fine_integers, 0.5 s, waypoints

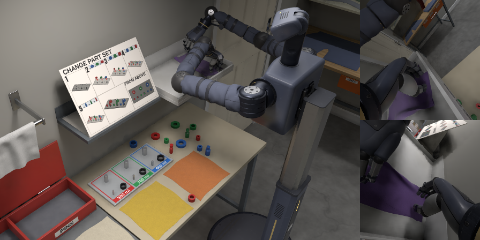R 669 -179 442, 12 -1 -99, 12 99 0, 27, tips 15 26 124, 21 68 126, 4 68 125, -13 68 121, -28 70 109. L 503 -153 405, 15 -6 -99, 14 99 -4, 27, tips 15 -26 125, 21 -68 125, 4 -68 126, -13 -68 122, -27 -70 109. Base. Camera -466 1330 1431, 49 -62 -62, -76 -65 4
66874,-17887,44231,1817,30162,-37,2651,1493,2630,12423,2117,6790,12563,397,6772,12549,-1275,6805,12149,-2784,7037,10913,50328,-15303,40519,2077,29800,-797,2699,1531,-2582,12461,2113,-6790,12533,430,-6773,12552,-1254,-6818,12189,-2746,-7003,10880,0,0,0

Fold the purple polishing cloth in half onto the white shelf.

66896,-17895,44203,1810,30165,-33,2655,1482,2636,12426,2114,6785,12564,400,6812,12577,-1278,6810,12146,-2771,6949,10926,50060,-15198,39444,2080,29803,-799,2679,1548,-2582,12459,2119,-6756,12550,370,-6745,12566,-1233,-6747,12177,-2738,-7009,10877,-7,0,-1
